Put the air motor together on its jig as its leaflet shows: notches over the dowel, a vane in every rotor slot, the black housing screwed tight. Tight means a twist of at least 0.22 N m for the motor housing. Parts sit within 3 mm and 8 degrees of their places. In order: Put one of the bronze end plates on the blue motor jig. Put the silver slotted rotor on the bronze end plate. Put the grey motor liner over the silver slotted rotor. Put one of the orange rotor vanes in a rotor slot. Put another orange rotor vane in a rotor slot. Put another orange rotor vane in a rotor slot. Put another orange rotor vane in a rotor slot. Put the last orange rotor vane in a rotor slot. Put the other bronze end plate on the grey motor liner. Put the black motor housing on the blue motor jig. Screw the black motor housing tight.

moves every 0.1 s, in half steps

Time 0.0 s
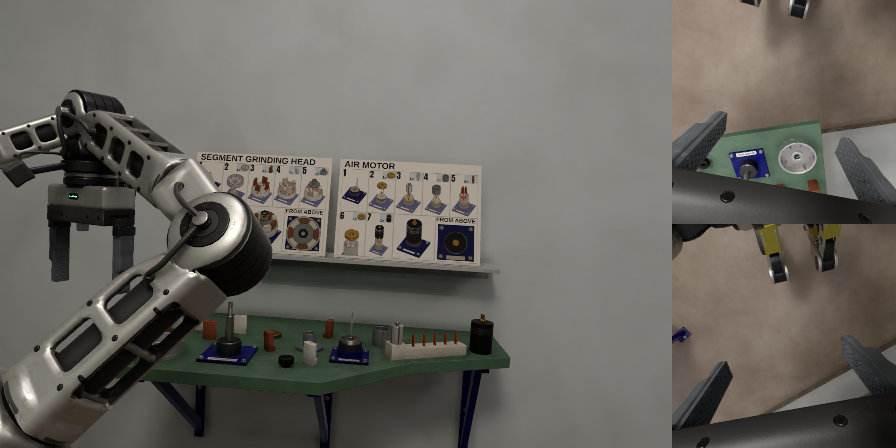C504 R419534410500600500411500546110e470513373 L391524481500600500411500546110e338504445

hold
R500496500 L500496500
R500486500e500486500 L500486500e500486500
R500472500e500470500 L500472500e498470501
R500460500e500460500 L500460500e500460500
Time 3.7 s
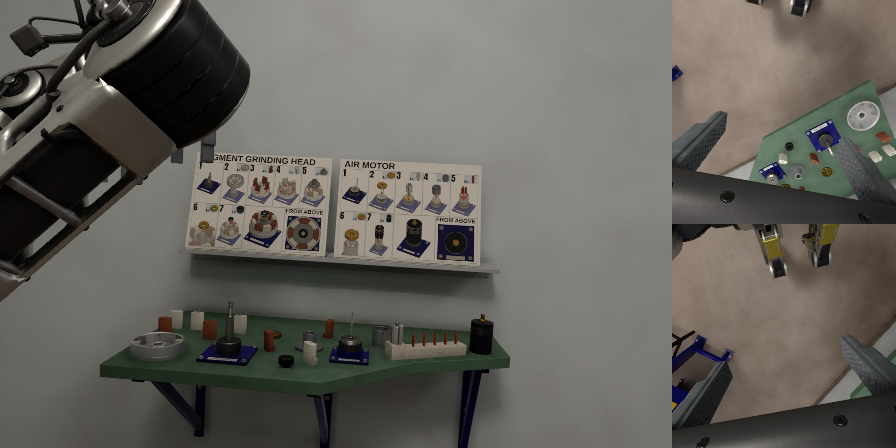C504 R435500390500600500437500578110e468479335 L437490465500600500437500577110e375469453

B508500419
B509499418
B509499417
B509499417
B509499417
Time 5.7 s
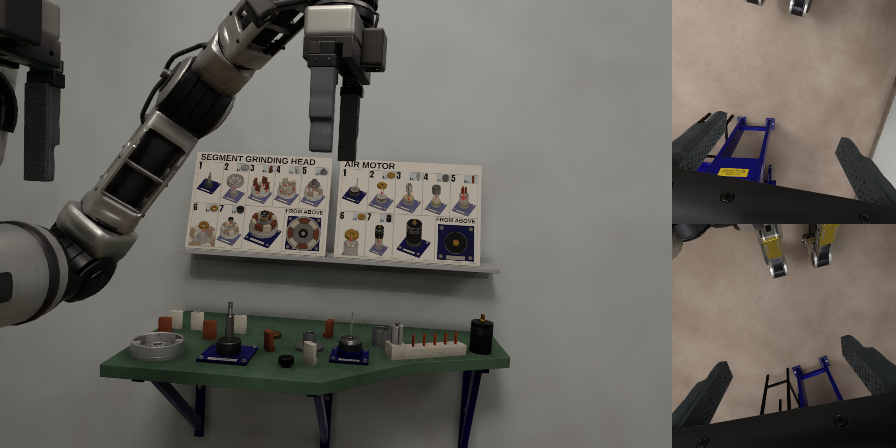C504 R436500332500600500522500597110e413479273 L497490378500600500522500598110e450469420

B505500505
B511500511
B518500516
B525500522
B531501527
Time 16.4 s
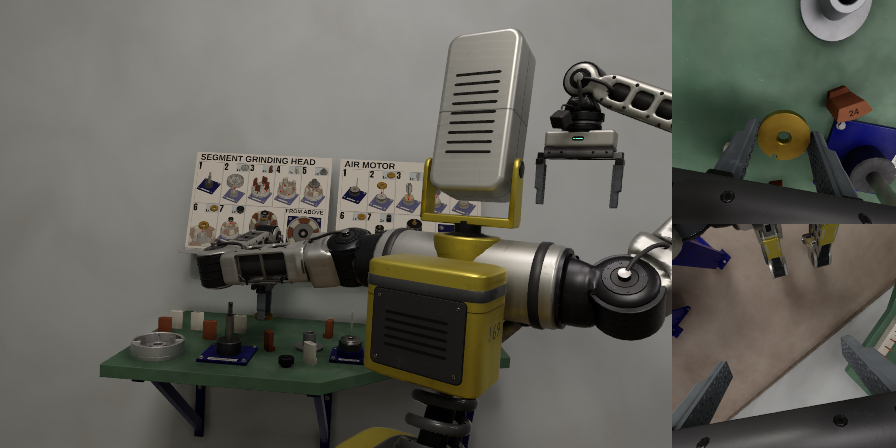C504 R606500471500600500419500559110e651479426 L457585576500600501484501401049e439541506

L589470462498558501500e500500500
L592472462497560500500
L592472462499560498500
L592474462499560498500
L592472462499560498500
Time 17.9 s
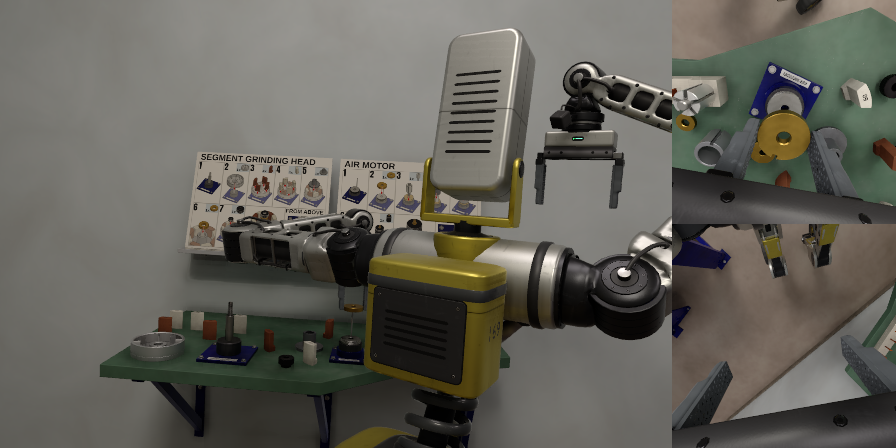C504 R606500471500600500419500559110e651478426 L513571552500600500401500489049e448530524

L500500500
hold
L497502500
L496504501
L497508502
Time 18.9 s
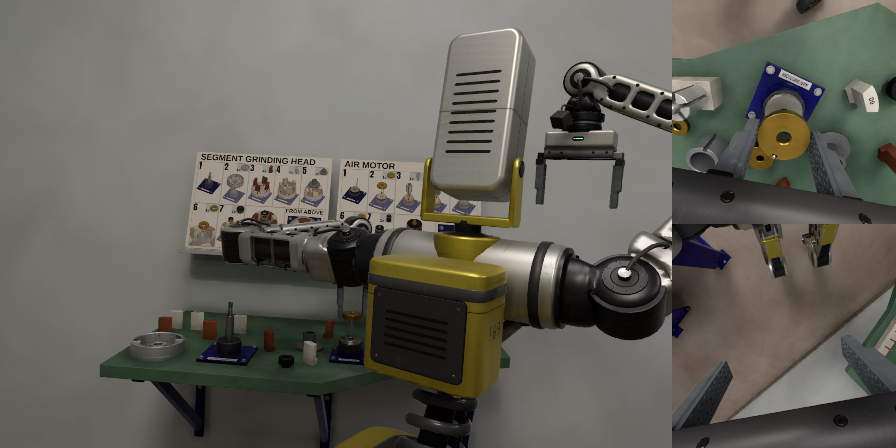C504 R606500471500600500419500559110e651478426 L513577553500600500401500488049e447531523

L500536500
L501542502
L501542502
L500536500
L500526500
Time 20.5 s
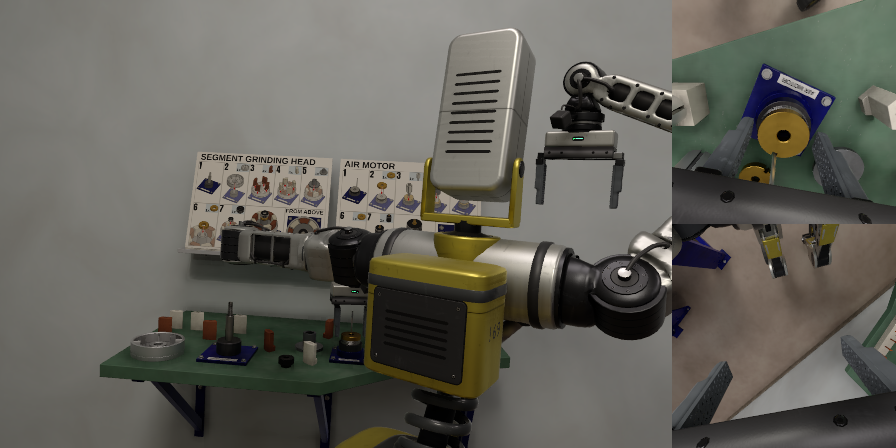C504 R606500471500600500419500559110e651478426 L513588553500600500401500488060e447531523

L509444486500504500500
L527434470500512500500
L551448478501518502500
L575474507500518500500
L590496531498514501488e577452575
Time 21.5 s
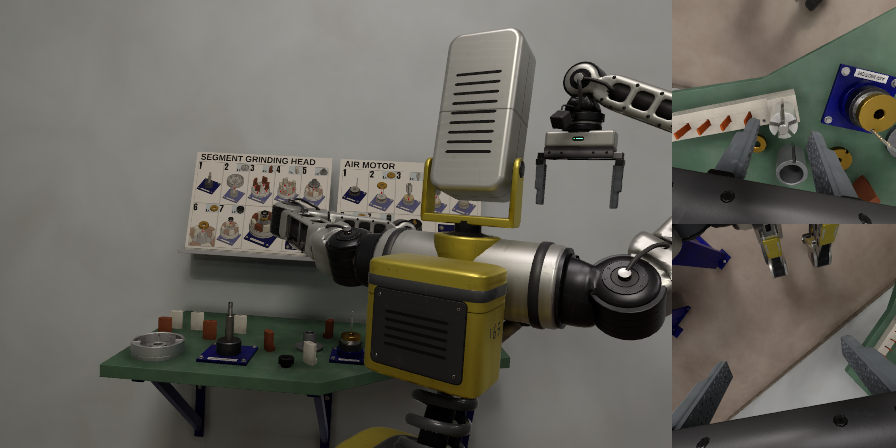C504 R606500471500600500419500559110e651478426 L542577558500600500400500509048e471517544

hold
L500500500
hold
hold
hold
L498500501
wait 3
L498522501
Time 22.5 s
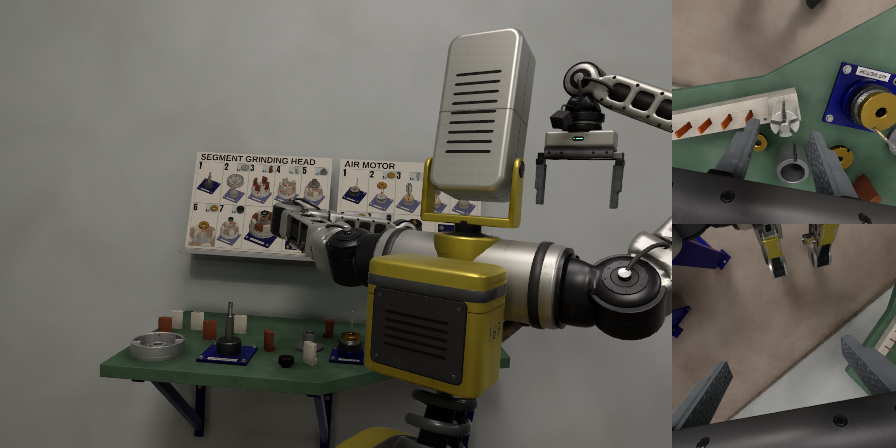C504 R606500471500600500419500559110e651479426 L542577558500600500400500509048e472517544

L498544501
L498552501
L500544500
L499526498
hold
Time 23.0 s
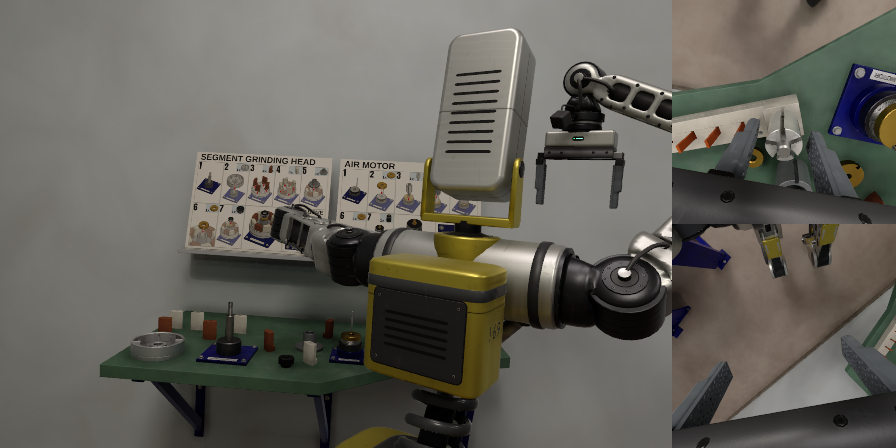C504 R606500471500600500419500559110e651479426 L542588558500600500400500509048e472521544

L500500500
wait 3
L500500500500500500460
L500500500500500500460
L500500500500500500460
hold
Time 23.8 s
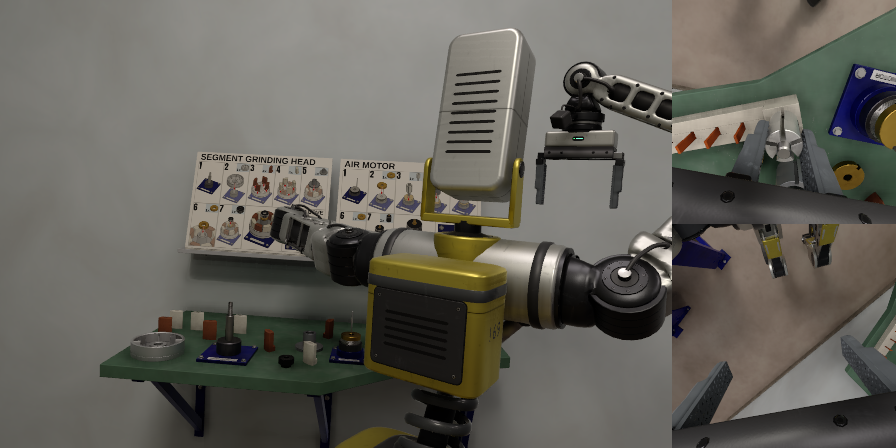C504 R606500471500600500419500559110e651479426 L542588558500600500400500509031e472521544

L500486500
L500464500
L500438500
L500422500
L485424496e486480488
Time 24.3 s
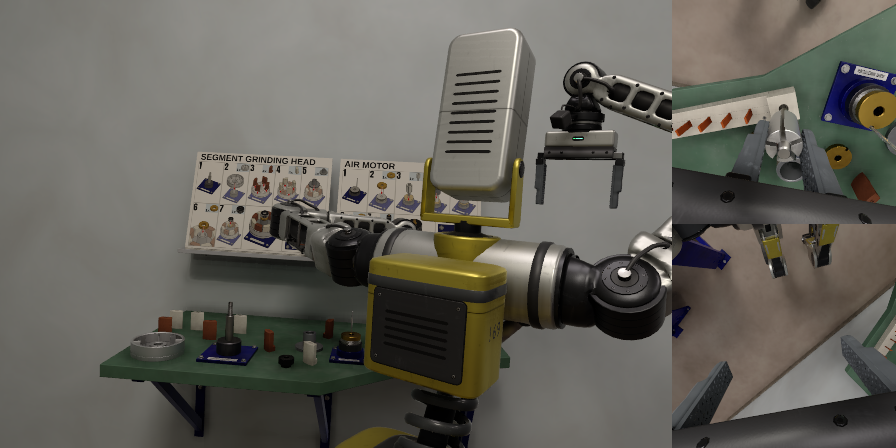C504 R606500471500600500419500559110e651479426 L542574558500600501400500509031e471518544

L457440492e462496476
L431464487e440516462
L412486485
L407498484
L405502483
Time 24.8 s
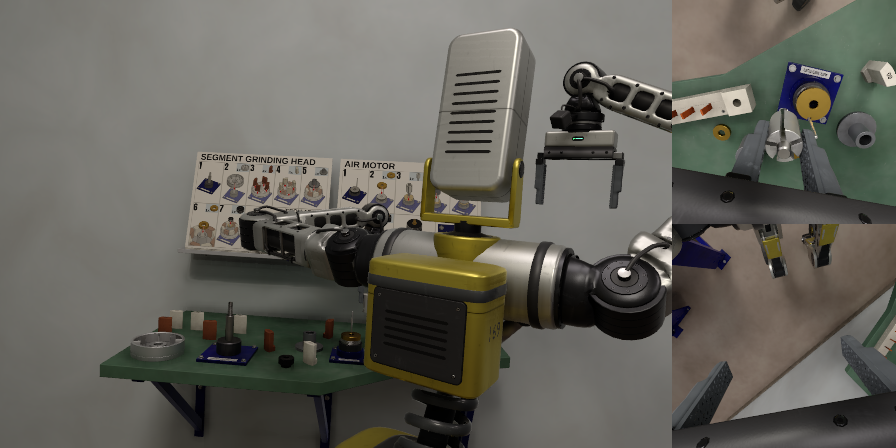C504 R606500471500600500419500559110e651479426 L521568554500600500400500509031e455524532

L425510486
L458526494
L486528498
L497514500
hold
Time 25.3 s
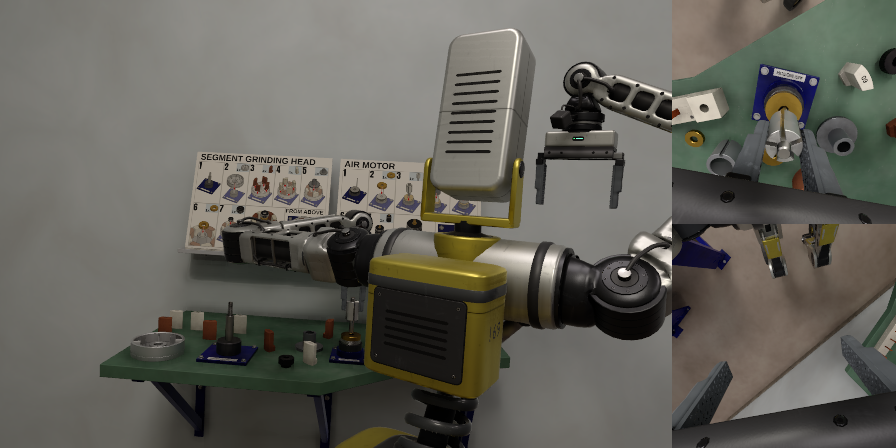C504 R606500471500600500419500559110e651479426 L513572553500600500400500509031e448530524

hold
L500502500
L501508502
L500510500
L500510500
L500512500
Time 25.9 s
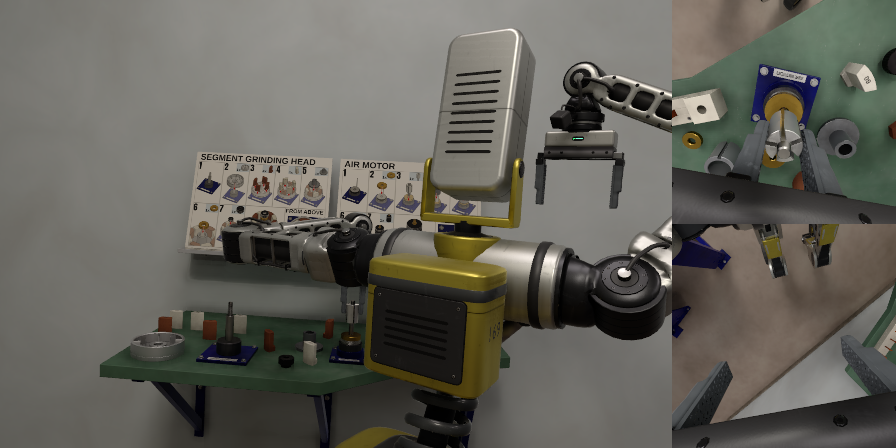C504 R606500471500600500419500559110e651479426 L513574553500600500400500509031e448530524

L500516500
L500520500
L500524500
L500522500
L500516500
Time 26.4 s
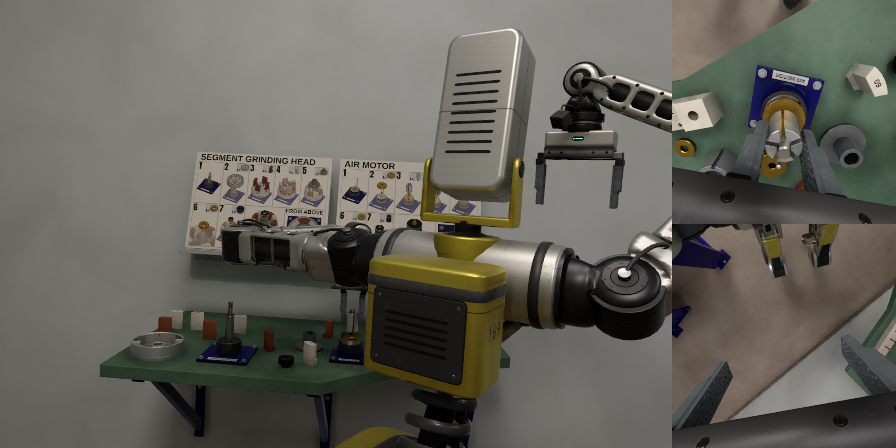C504 R606500471500600500419500559110e651479426 L513580553500600500400500509031e447531523

L500510500
L500506500
hold
hold
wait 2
L500502500500500500511
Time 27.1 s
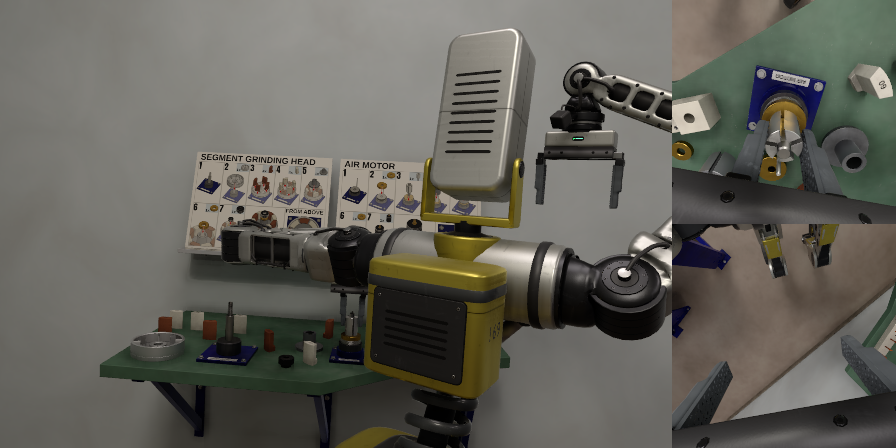C504 R606500471500600500419500559110e651479426 L513582553500600500400500509031e447531523

hold
hold
L500500500
L500484500
L500456500
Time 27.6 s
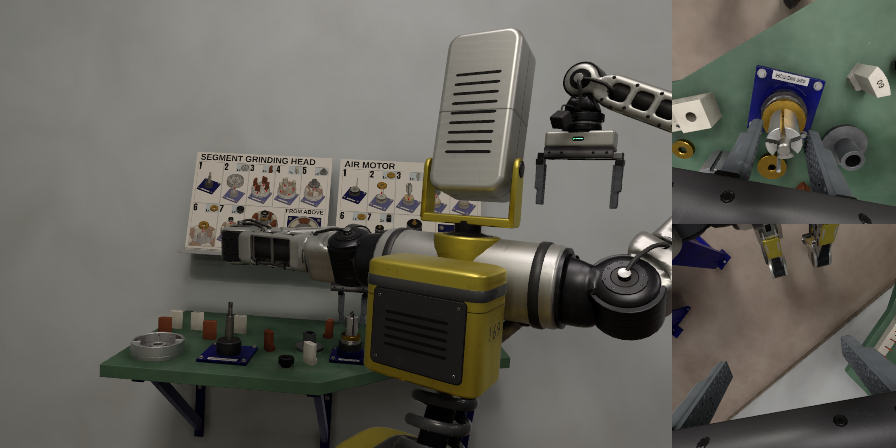C504 R606500471500600500419500559110e651479426 L513580553500600500400500509042e447531523

L502430503
L507414510500498500500
L523444528500494500500
L542504554500490500500
L554550570500486500524e550468548
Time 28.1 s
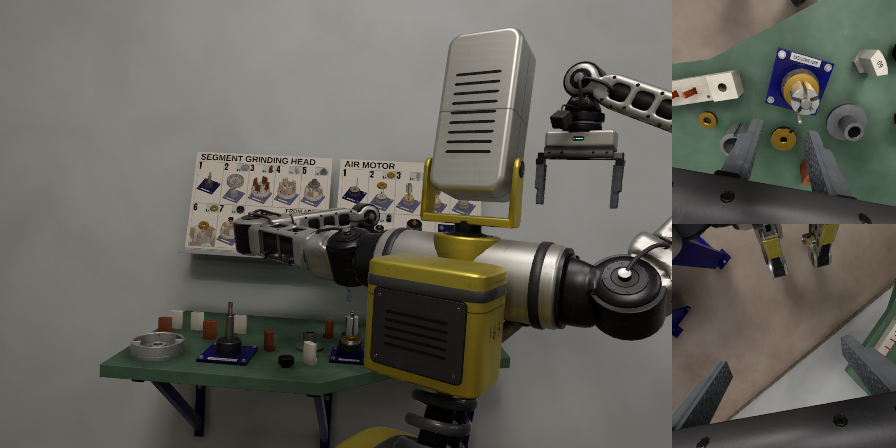C504 R606500471500600500419500559110e651479426 L519570561500600500400500503043e453526530

L556564573500486500500
L555564574500486500500
L556568573500486500500
L550560565502486499500
L540546550502490499500
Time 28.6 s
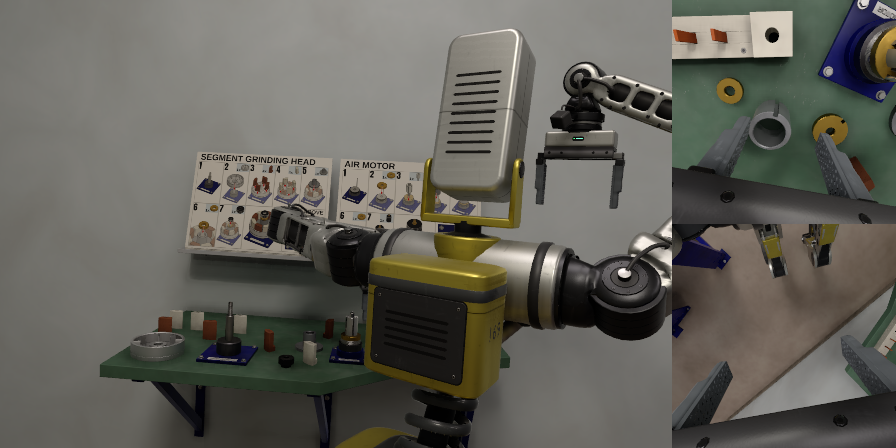C504 R606500471500600500419500559110e651479426 L533586580500600499400500490066e470521543

L524530532502494499500
hold
L501504504
hold
hold
L500518500
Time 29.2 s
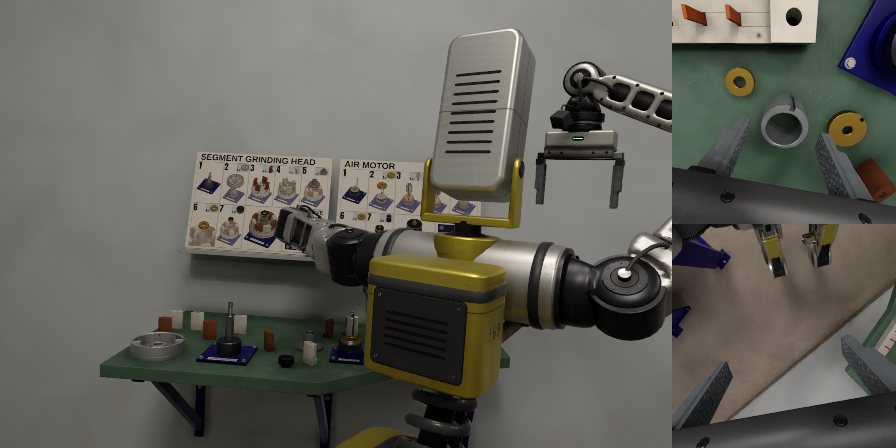C504 R606500471500600500419500559110e651479426 L535589583500600500401500489066e475521546

L499536498
L499540498
L500532500
L501518502
hold
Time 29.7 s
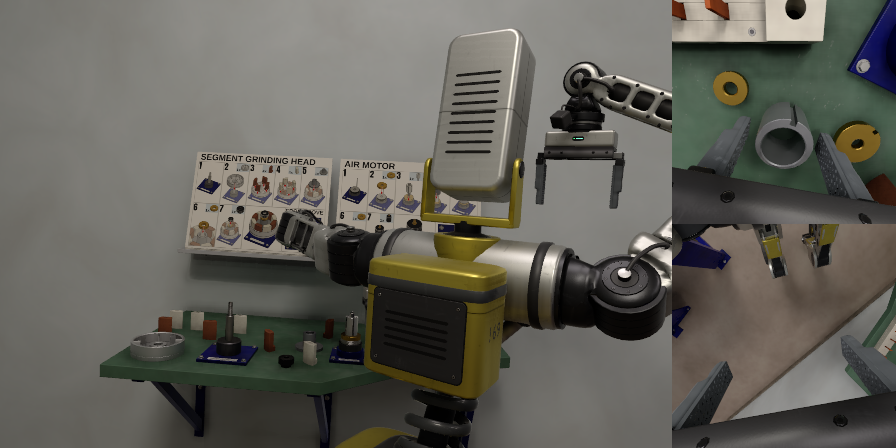C504 R606500471500600500419500559110e651479426 L535597583500600500401500489066e476523546

hold
L500500500
L500500500500500500460
L500500500500500500460
L500500500500500500460
L500500500500500500490
L500494500500500500490
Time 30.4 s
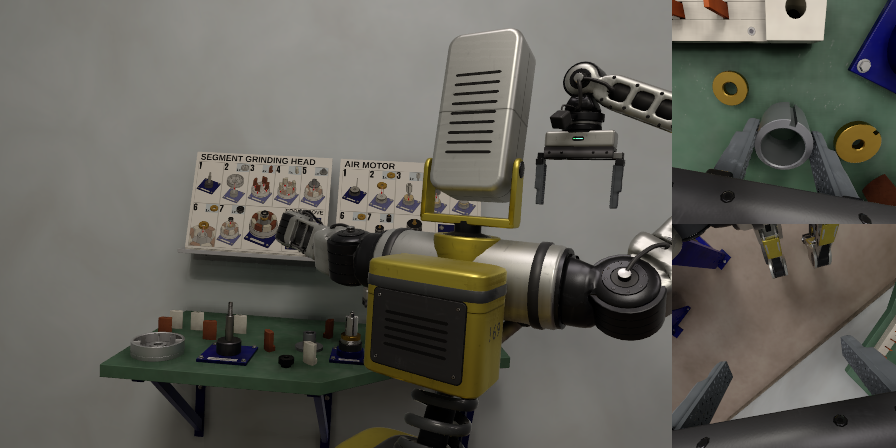C504 R606500471500600500419500559110e651479426 L535597583500600500401500489049e476523546

L500472500500500500490e499488498
L499444498500494500500e494478495
L492434489500466500500
L483436477500434500500
L477450472500418500500
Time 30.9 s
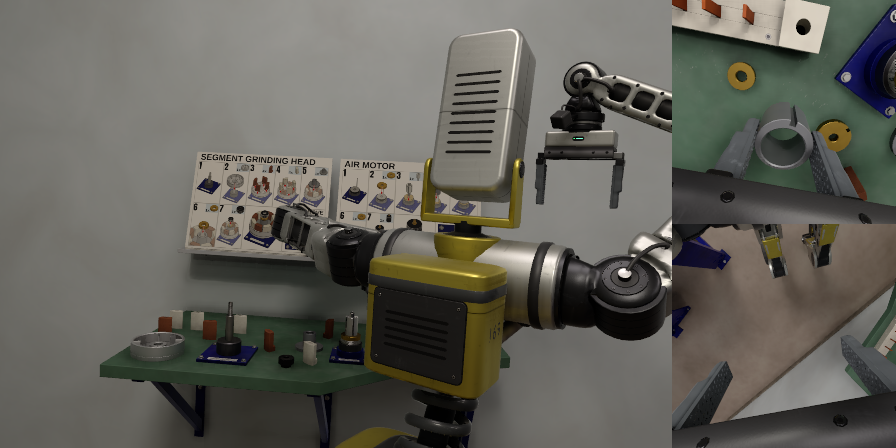C504 R606500471500600500419500559110e651479426 L534584580500600500407500464049e472520544

L477464469500412500500
L477472469500410500500
L477472469500410500500
L477472469499408498500e473500480
L477472469499408498500e472500479
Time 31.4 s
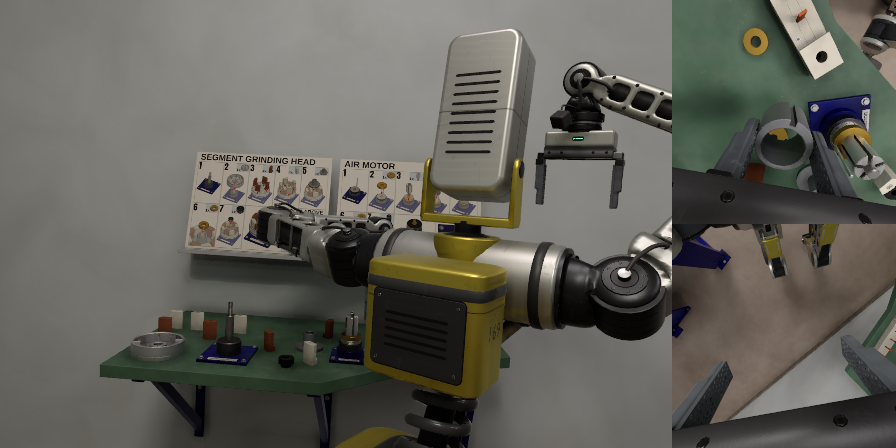C504 R606500471500600500419500559110e651479426 L527576572500600500464500407049e463520539

L477472469500410500500e472502479
L475472469500410500500
L477472469500408500500
L477474469498408501500
L477472469500410500500
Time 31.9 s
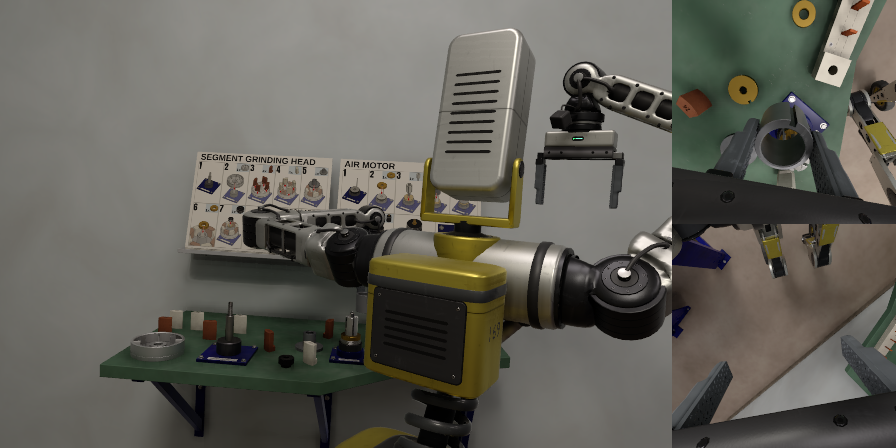C504 R606500471500600500419500559110e651479426 L521569564500600500547500412049e456523533

L477472469500410500500
L477472469499408498500
L477472469499408498500
L477478469500410500500
L479488471498416501500
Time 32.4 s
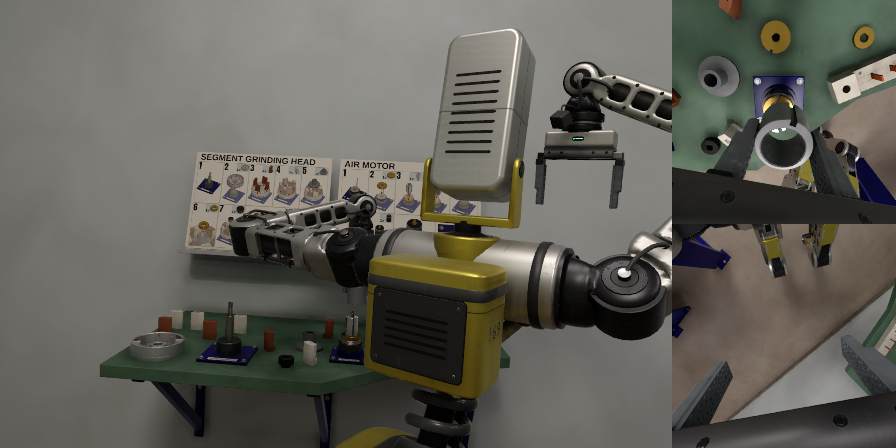C504 R606500471500600500419500559110e651479426 L515562556500600500597500477049e451527528

L486514481498444501500
L494536492500476500500
L499530498
hold
hold
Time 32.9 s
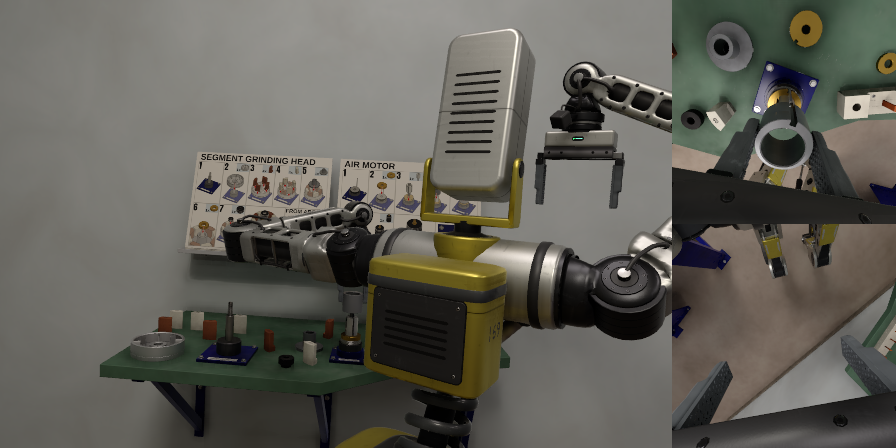C504 R606500471500600500419500559110e651479426 L513567553500600500600500503049e449529525

hold
L500502500
L500508500
L500510500
L500510500
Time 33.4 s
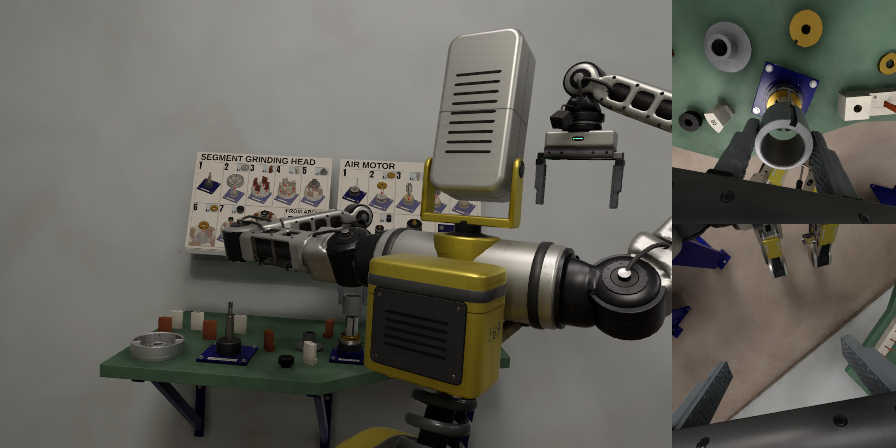C504 R606500471500600500419500559110e651479426 L513569553500600500600500503049e448529524

L500512500
L500512500
L500512500
L500514500
L500522500
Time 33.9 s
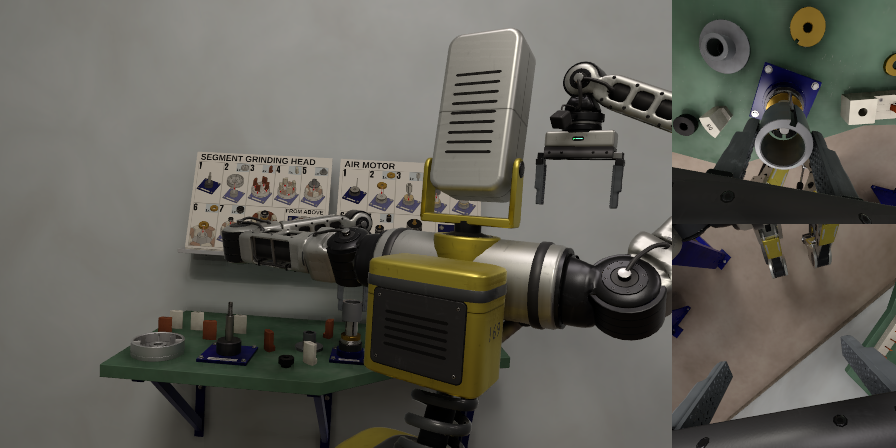C504 R606500471500600500419500559110e651479426 L513573553500600500600500503049e448530524

L500532500
L500538500
L500534500
L500524500
L500512500
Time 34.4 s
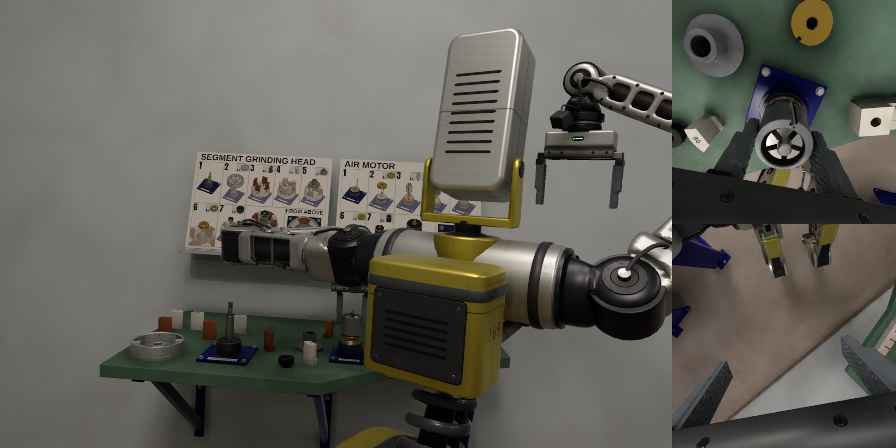C504 R606500471500600500419500559110e651479426 L513582553500600500600500503049e447531523

L500504500
hold
hold
L500500500500500500511
hold
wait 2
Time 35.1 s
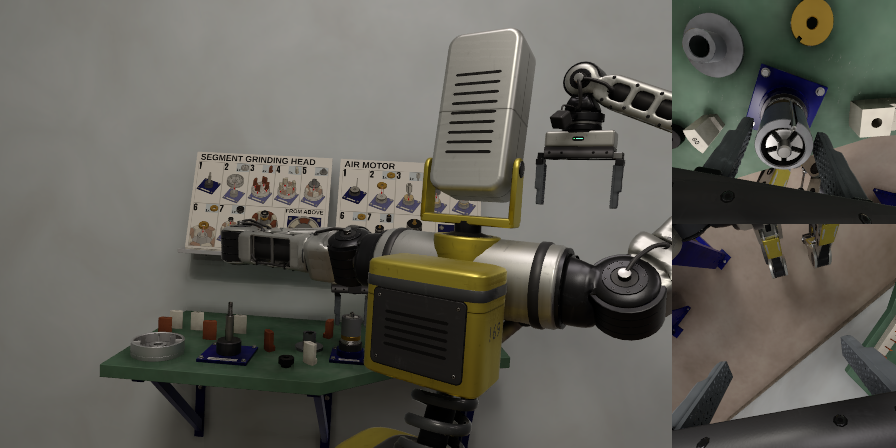C504 R606500471500600500419500559110e651479426 L513582553500600500600500503060e447531523

L500488500
L500464500
L502438499
L502418499
L522436503500496500500
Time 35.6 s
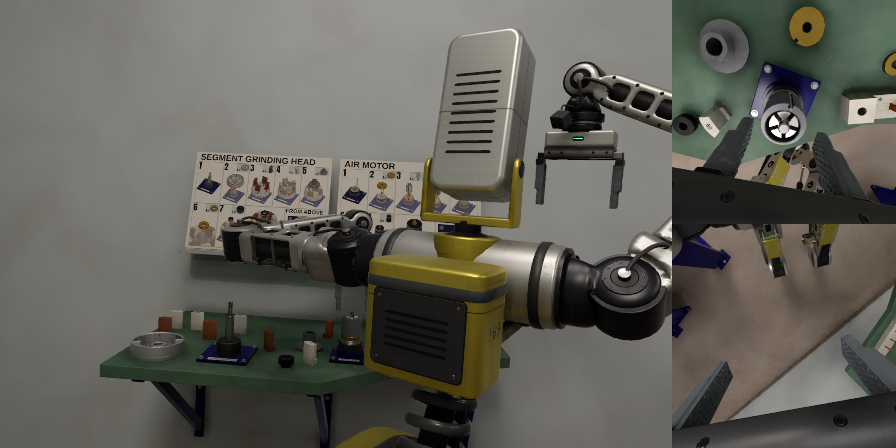C504 R606500471500600500419500559110e651479426 L513570553500600500600500503060e448529524

L556478511500488500500
L579518516498482501460
L586540516498482501460
L586548516500482500460
L586550516502482499486e568476549
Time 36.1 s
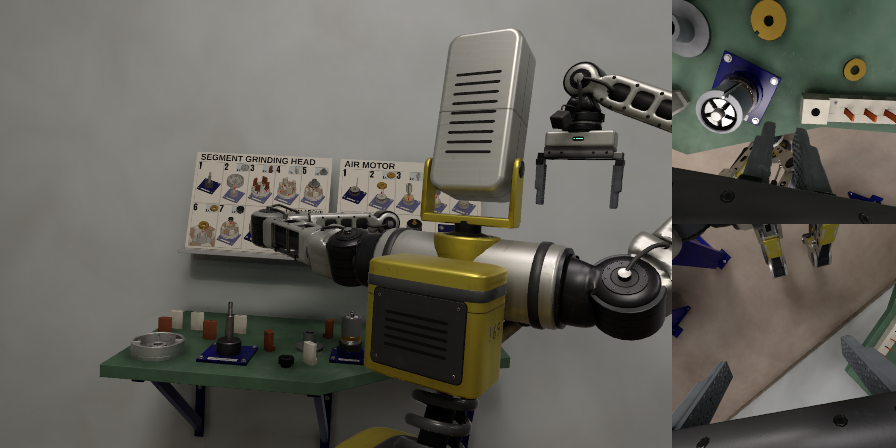C504 R606500471500600500419500559110e651479426 L532573557499600500599501517019e463522539

L586550516502482499500
L585548517502482499500
L575544514500484497500
L556534511500488497500
L535522507502492499500
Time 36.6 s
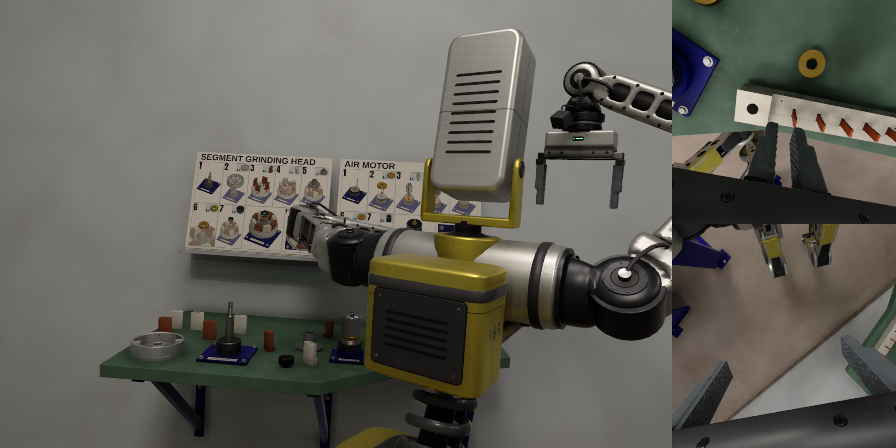C504 R606500471500600500419500559110e651479426 L553585561500600500595500531014e482519549

hold
L503502500500500500500
hold
hold
L499516498
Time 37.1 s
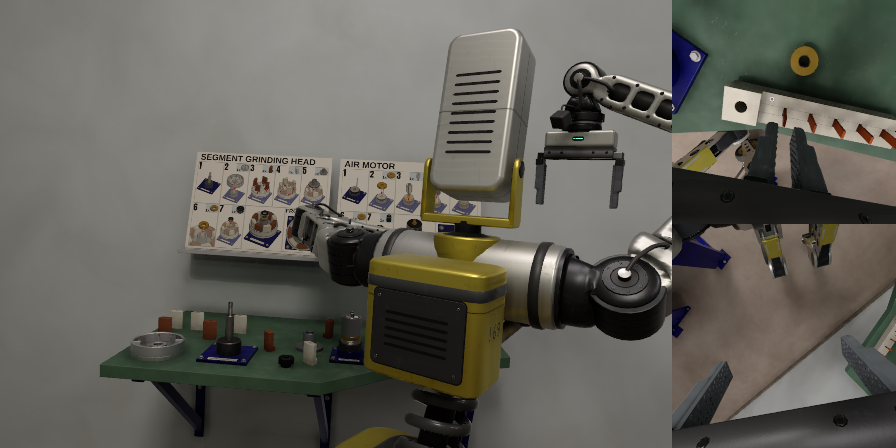C504 R606500471500600500419500559110e651479426 L555586561500600500595500533014e484519550

L497528500
L498522501500498500500
L500506500
hold
hold
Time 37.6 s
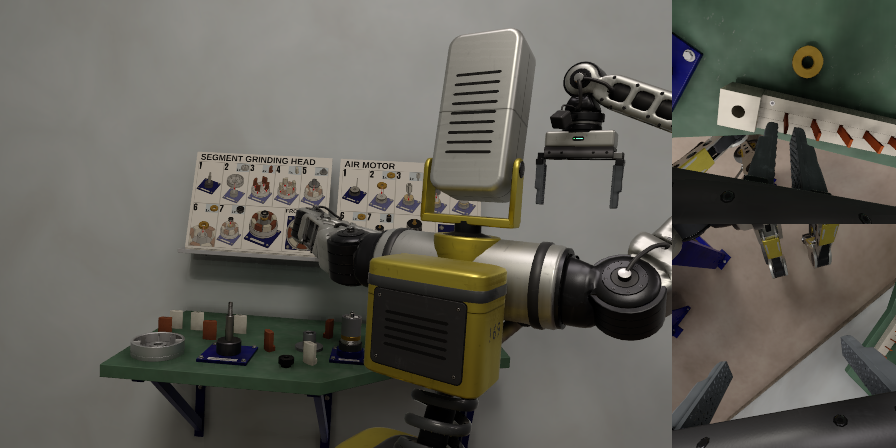C504 R606500471500600500419500559110e651479426 L554590561500600500594500533014e484521550

L500500500500500500486
hold
hold
hold
L500496500
L500474500
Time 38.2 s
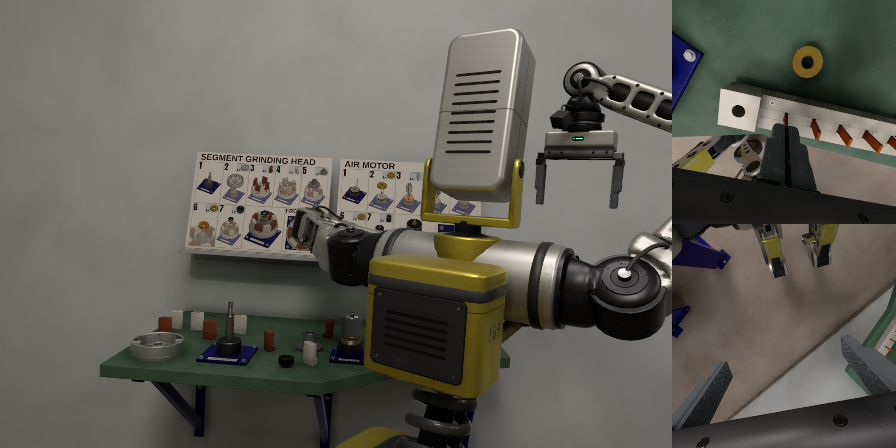C504 R606500471500600500419500559110e651479426 L554589561500600500594500533002e484521550

L494448499
L464440489500504500500
L433444480500506500500
L415450476500506500500
L411450474500506500500
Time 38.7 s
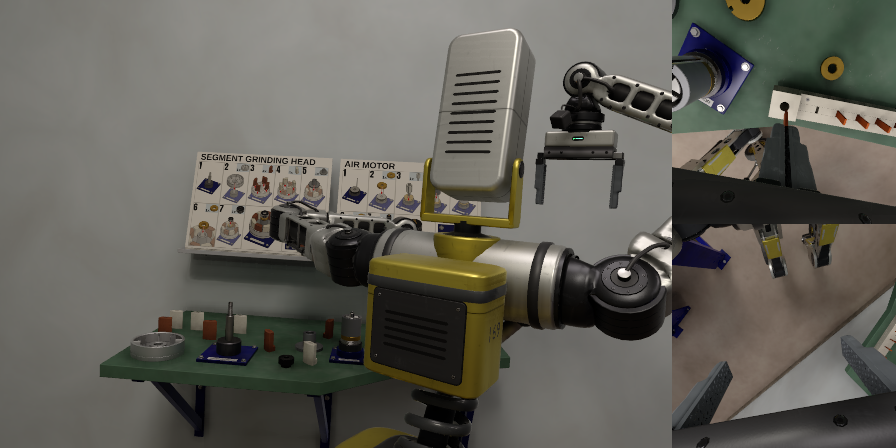C504 R606500471500600500419500559110e651479426 L540574557501600501596499530002e471519544

L411450474498506501500
L411450474498506501500
L408450473500506503500
L414454474500506503500
L439482481498504501500
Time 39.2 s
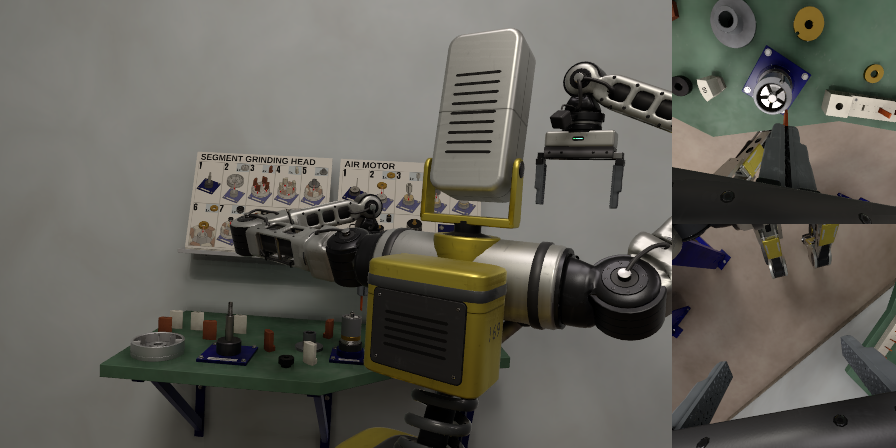C504 R606500471500600500419500559110e651479426 L517561549500600501597499524002e452526529

L466510490498504501500
L486516498
hold
hold
L500500500
L500502500
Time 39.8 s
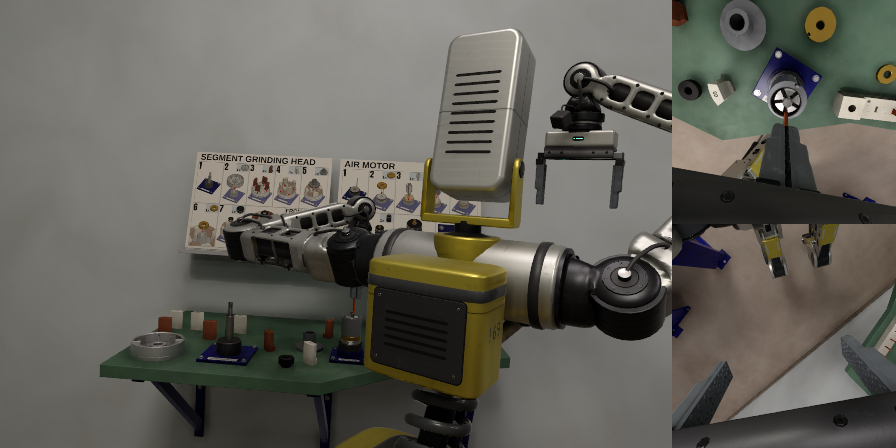C504 R606500471500600500419500559110e651479426 L514563549500600500597500523002e449528525

L500512500
L500520500
L500518500
L498514501
L500516500
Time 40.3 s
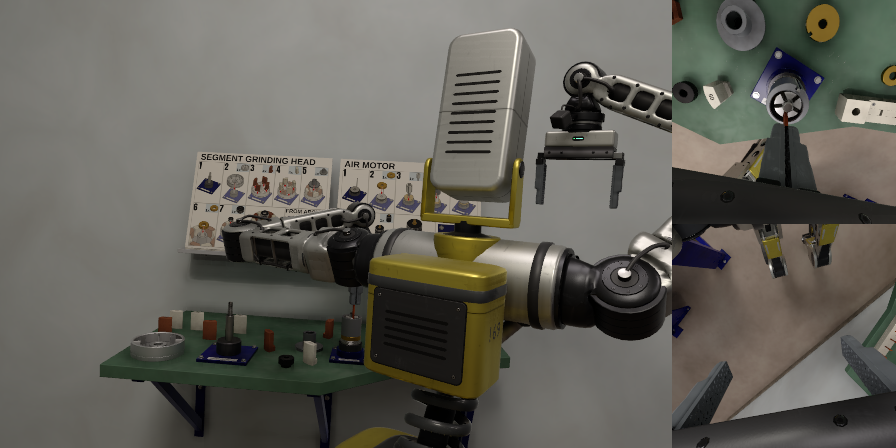C504 R606500471500600500419500559110e651479426 L514567549500600500597500523002e448529524

L500520500
L500524500
L500528500
L500528500
L500522500
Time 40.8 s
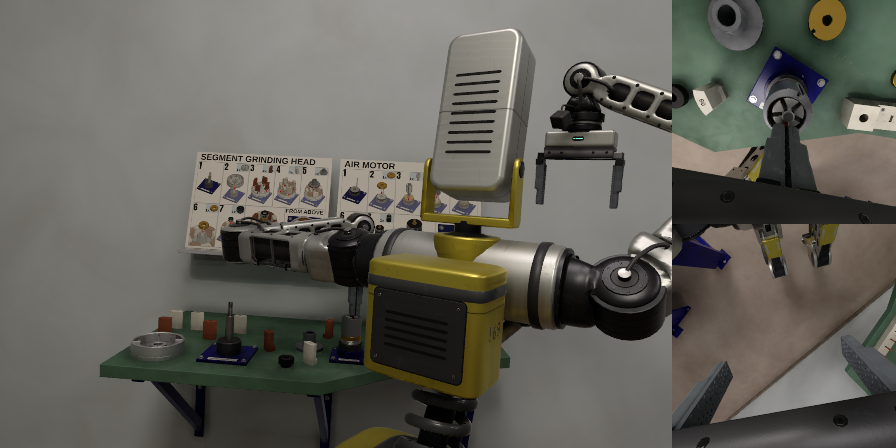C504 R606500471500600500419500559110e651479426 L514575549500600500597500523002e447530523

L500514500
hold
L500502500
hold
hold
L500500500500500500510
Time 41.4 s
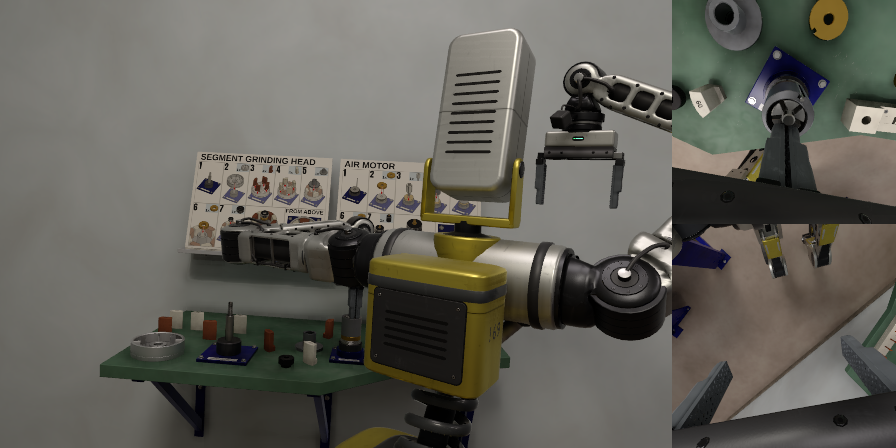C504 R606500471500600500419500559110e651479426 L514576549500600500597500523004e447530523

L500500500500500500507
L500496500
L500476500
L507458502
L538472514500496500500
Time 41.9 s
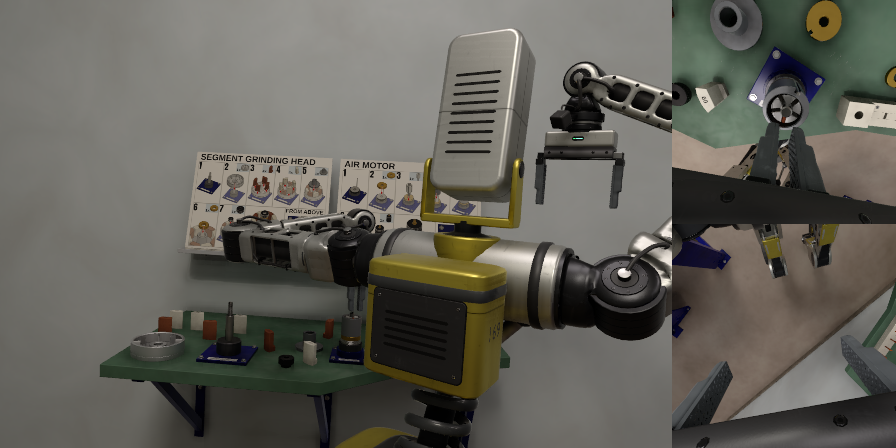C504 R606500471500600500419500559110e651479426 L515570549500600500597500524009e448529524

L572500527500494500500
L588520532500494500500e569458566
L589526534500494500506e576456563
L589526534500492500500
L589528534500492500500
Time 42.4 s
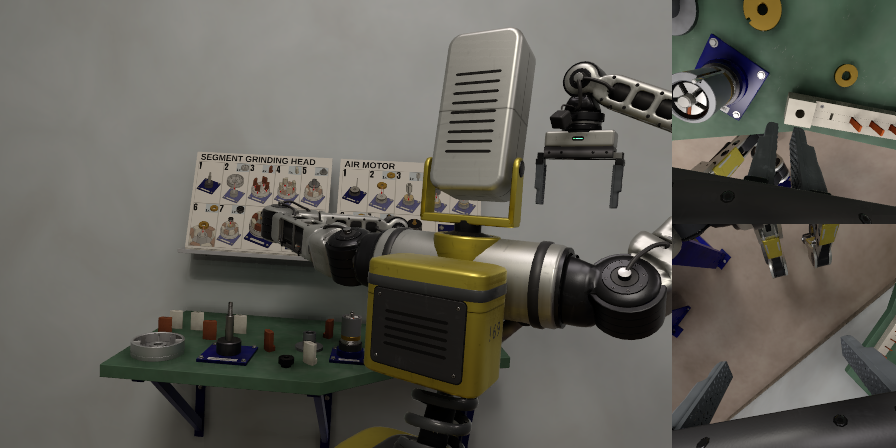C504 R606500471500600500419500559110e651478426 L539576558499600499595501530014e466519541

L590528535502494499500
L589528534500494497500
L584534530500492497500
L573542528502492499500
L543546518
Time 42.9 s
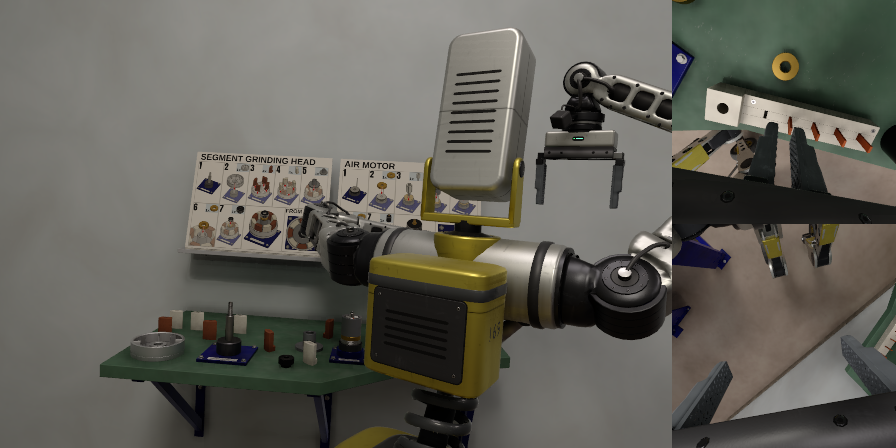C504 R606500471500600500419500559110e651478426 L560585566499600500593501536014e489518551

L515544507e519510506
L501526502e503502500
hold
L500500500
hold
L500502500500500500486
